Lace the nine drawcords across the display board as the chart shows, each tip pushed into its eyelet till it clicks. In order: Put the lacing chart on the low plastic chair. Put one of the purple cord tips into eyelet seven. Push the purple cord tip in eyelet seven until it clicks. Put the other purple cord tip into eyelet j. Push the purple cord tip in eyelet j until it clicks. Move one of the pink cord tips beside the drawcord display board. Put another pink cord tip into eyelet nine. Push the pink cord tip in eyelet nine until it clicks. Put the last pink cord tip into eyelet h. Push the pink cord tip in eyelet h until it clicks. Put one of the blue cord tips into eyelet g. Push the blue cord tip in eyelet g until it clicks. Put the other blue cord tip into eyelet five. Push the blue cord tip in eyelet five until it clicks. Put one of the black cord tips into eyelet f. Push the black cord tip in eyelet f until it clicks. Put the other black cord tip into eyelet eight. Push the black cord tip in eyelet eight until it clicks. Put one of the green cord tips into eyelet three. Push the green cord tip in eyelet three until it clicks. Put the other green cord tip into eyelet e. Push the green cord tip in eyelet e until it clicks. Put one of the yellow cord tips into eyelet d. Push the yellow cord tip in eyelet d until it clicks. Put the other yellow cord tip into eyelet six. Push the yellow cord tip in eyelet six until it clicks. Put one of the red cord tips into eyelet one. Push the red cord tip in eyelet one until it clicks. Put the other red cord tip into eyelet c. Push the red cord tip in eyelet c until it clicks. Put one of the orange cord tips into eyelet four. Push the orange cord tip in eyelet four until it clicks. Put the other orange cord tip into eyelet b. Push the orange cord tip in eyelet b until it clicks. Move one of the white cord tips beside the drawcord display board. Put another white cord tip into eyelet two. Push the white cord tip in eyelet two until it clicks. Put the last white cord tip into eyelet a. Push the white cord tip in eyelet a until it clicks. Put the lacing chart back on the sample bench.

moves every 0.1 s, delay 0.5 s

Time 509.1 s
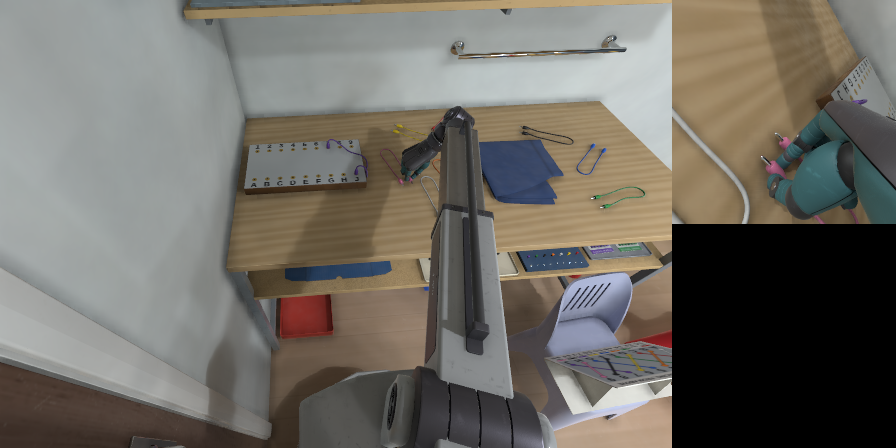C553 R559688445500598519406507466000t516541621i516564622m506534581r492529571l484530561e577633425 E495553

Rm500499496
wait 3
R501500501
R501499501
R500498500
R500497500
R500496500t500504499i501496499m500500499
R500491500500500502500t500502500i500498500m500500501r500501499l500501502
R500485500501501504500m500500502r500501500l500501503
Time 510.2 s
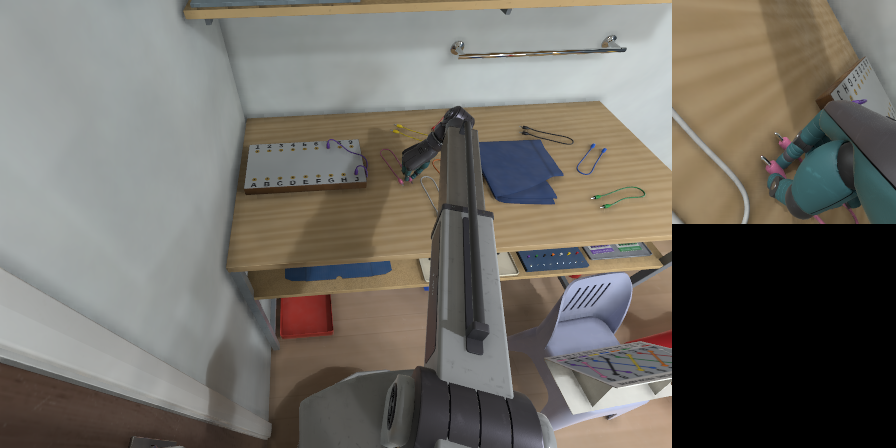C553 R559688446501598519406507466000t516541621i516564622m506533574r492529568l484530559e577633425 E495553

R501478499501504506500m500500503r500501501l500501504
R500474499501508509500t500504499i500497500m500500503
R499473499501511510500i501496499
R499474499500513511500t500505498r499500500l500500502
R499476498500515511500t500506498i501495499
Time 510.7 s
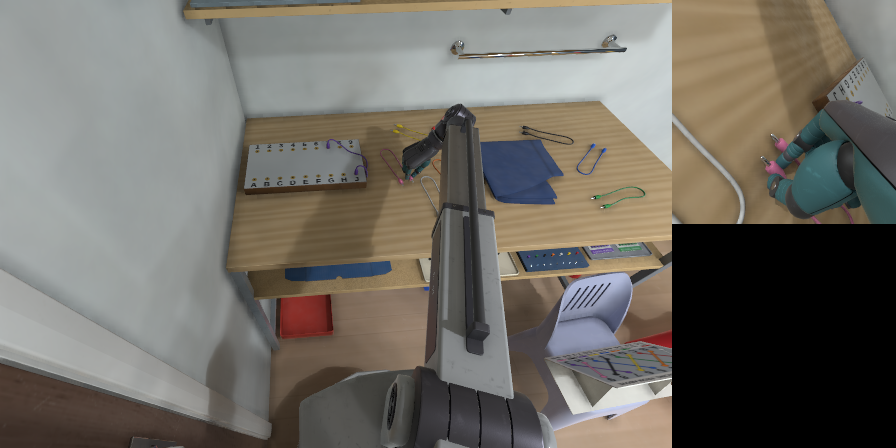C553 R559684445499598519406505466000t515541622i516564623m506533574r492529568l484531559e578629424 E495553

R498477499500516510500m500500501r500500498l500500501
R498478499498515508500t500507497i500494499m501500500r500500497l501500500
R498479498497515507500t500508497i500493499m500500499r500500496l501500499
R498480499496515506500m500500498l501500498
R497480499495514504500r500500496
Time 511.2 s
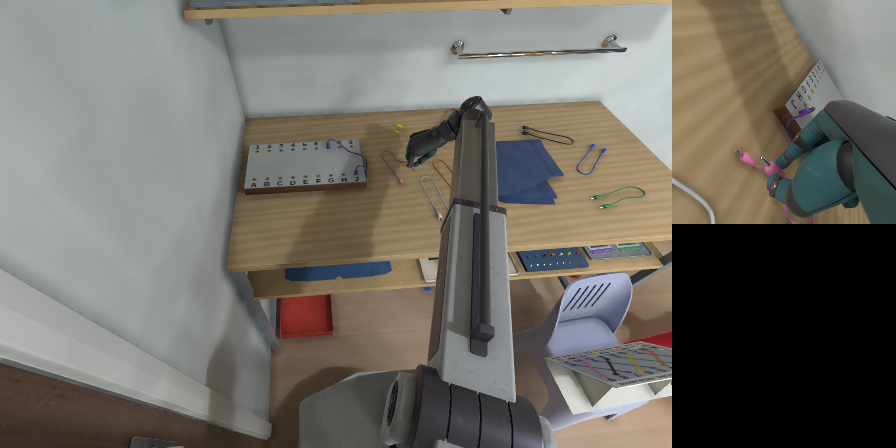C553 R558670445486597522402489484000t515541622i516564622m506533576r492530570l483531562e585622417 E495553

R497480499495514504500m500499498r500500496l501500499
R497480499495514504500t501505498i501496499m500499500r500500498l501500500
R497480499494514504500i500497500m500500501r499500500l501500502
R497480499494514504500m500500503r499500502l500500503
R498480499495514505500t500505499l500500504
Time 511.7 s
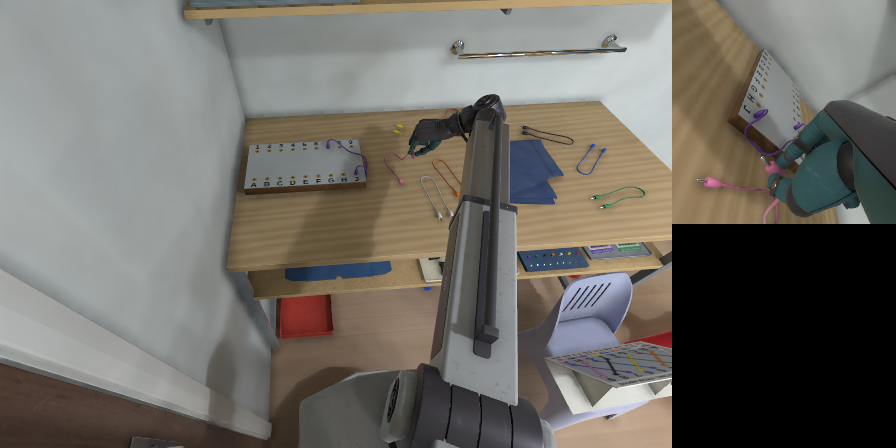C553 R557658444480596522404477514000t515541622i516563622m507533575r492530568l483531560e586615408 E495553

R498480499496513505500t500504499m500500503r500500501
R498480500495513505500
R497480500494513506500
R497480499492513506500
R498480500491512506500
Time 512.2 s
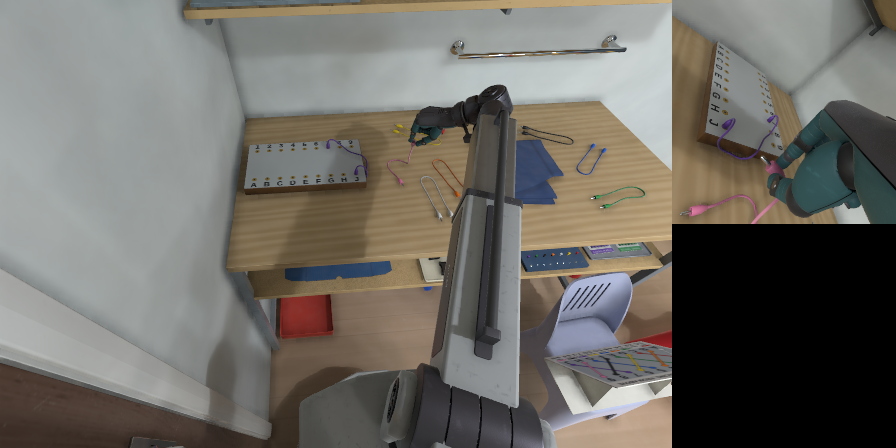C553 R555647443478596517413473542000t516542621i515564623m506533575r492529568l483531561e583606402 E495553

R499480500490512506500
R499480500489512506500t500507497i500495499m500500501
R498480500488511507500t500508497i501494499r500500498l501500500
R499480500489511508500i501493499m500500499r500500497l501500499
R499480500489512509500t500508497m500500498r500500496l501500498
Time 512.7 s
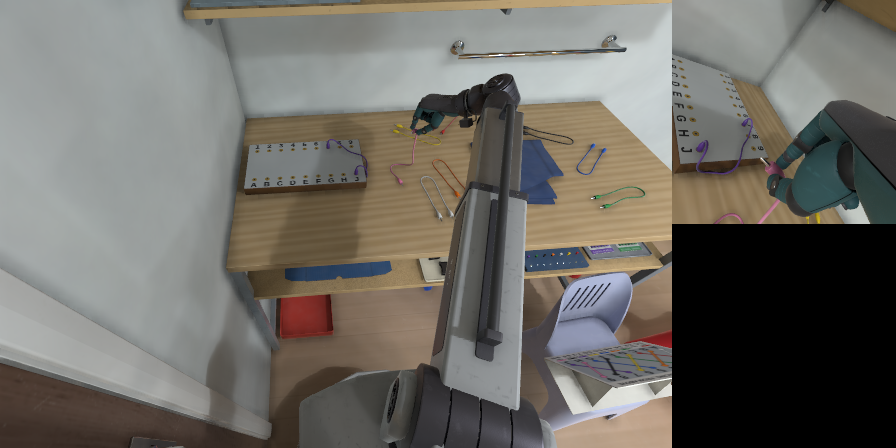C553 R553636442472595511430472566000t515541622i516564622m506533576r492530570l482531562e581598398 E495553

R499479500490512510500
R499479500492512510500m500499498r500500497
R500478499494513509500t501509497r500500497l501500499
R499476498496514509500
R499476498498514509500
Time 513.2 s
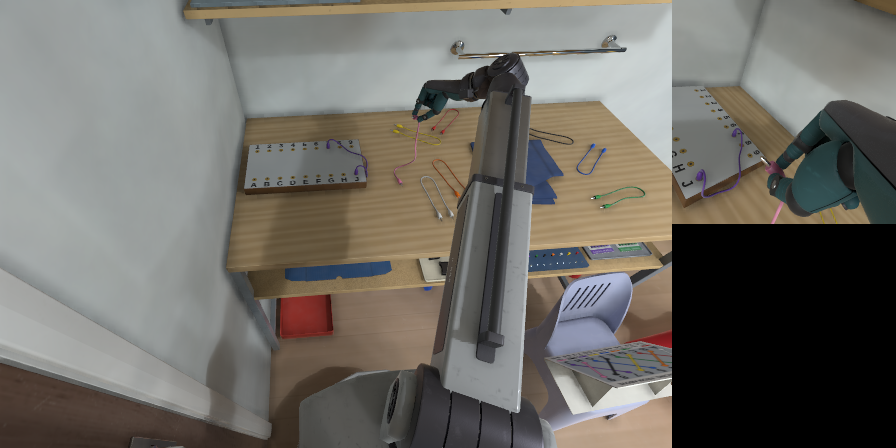C553 R552624442460592499451480585000t515541622i516563622m506533575r492530569l483531561e581588397 E495553

R499475499500514508500
R499473499501514507500
R498470498501514507500
R497468497502513507500
R495468496502513506500
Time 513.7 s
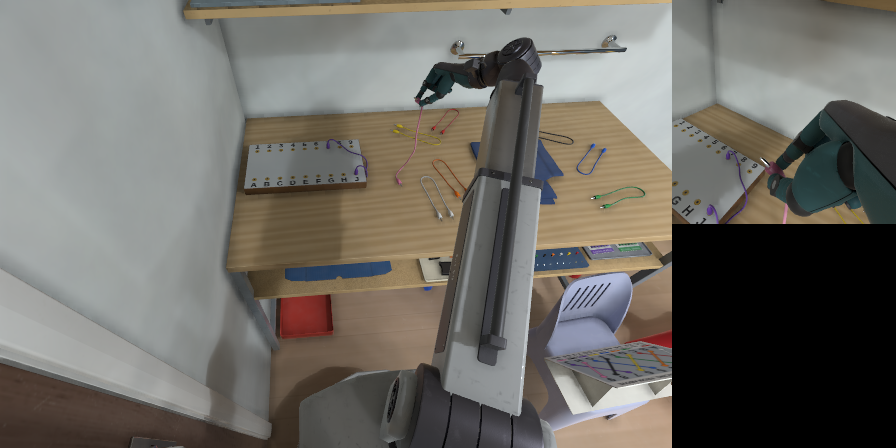C553 R551611441444583500477485596000t515542622i516563622m506533574r492529566l483531559e580581391 E495553

R493470496502512506500
R494481497502507504500
R498494500
hold
hold
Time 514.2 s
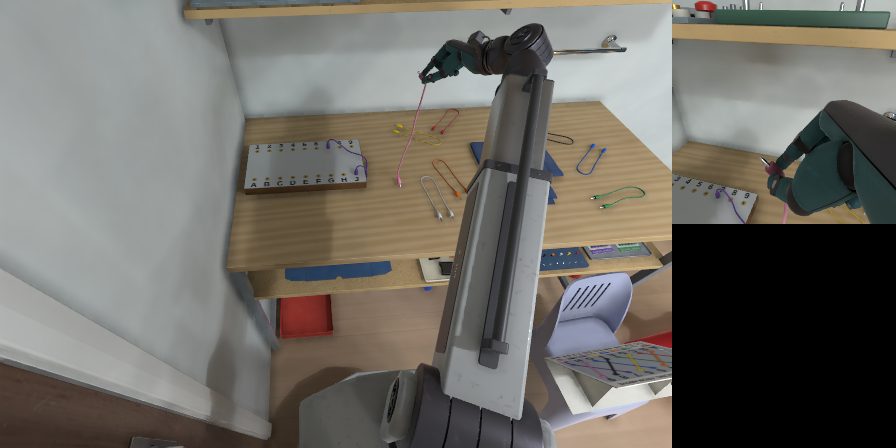C553 R550595440436575517505482598000t515542622i516563622m506533574r492529566l483530559e575571381 E495553

hold
hold
hold
R491491496500503501500
R482483492501506503500
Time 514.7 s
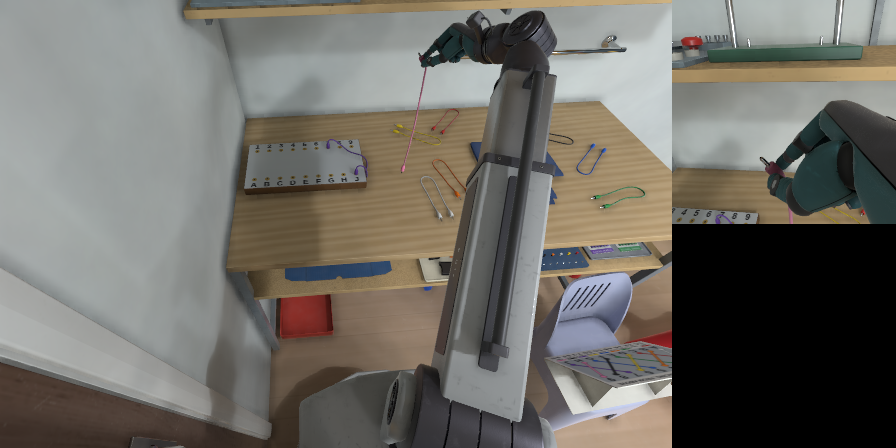C553 R548588440434571524514480597000t515542622i516563622m506533574r492529566l483530559e573569378 E495553

R476484489501506503500
R474489489501504502500
R470493488501503501500
R467495487501502501500
R462496484500501501500
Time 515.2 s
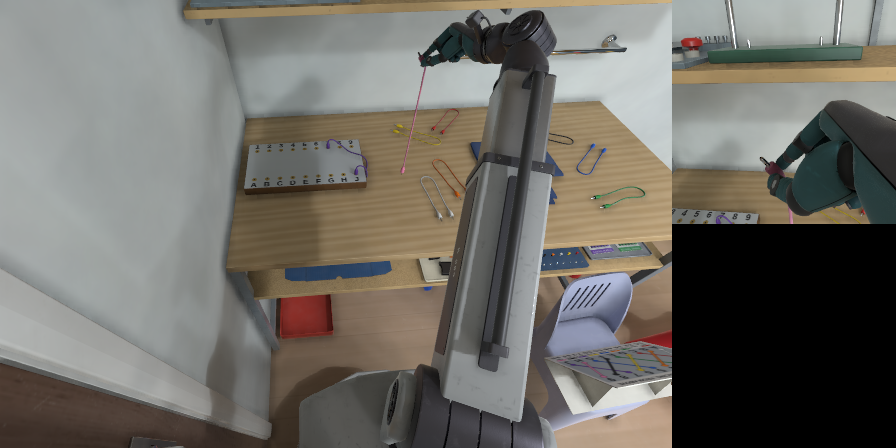C553 R545585438434571527518480596000t515542622i516563622m506533574r492529566l483530559e568566375 E495553

R458498482
R455499482
R455499482
R457500483
R460500484500500501500
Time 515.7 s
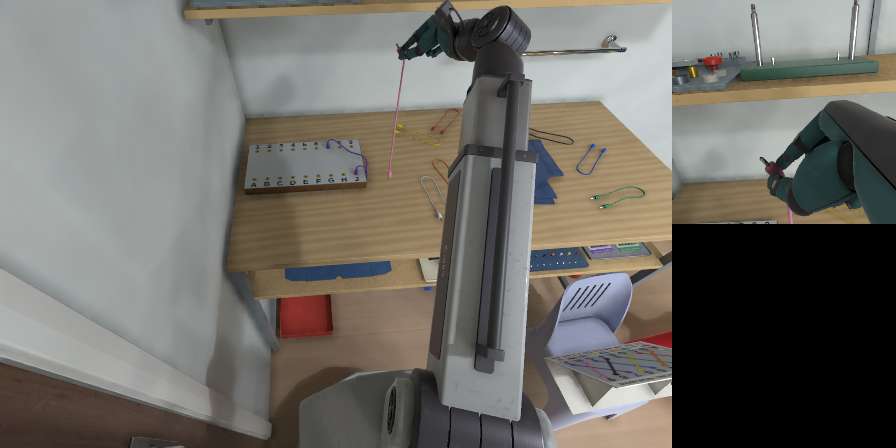C553 R529580431434568532525479595000t515542622i516563622m506533574r492529566l483530559e552565365 E495553

R464500485
R469500487
R474500490
R477500491
R481500493t502510496i501494499
